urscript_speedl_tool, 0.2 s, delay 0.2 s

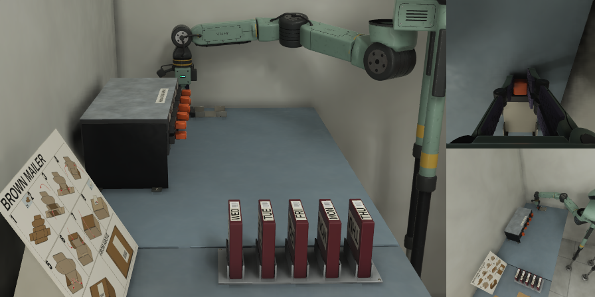R -135 529 1988, 0 100 0, -8 0 100, 23. Base. Camera 549, 0 32 95, 100 0 0

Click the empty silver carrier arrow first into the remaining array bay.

speedl(in_tool([-0.018, -0.026, -0.104, 0.00, 0.00, -0.17]), a=5)
rq_move(230)
set_base([0.000, 0.000, 0.00])
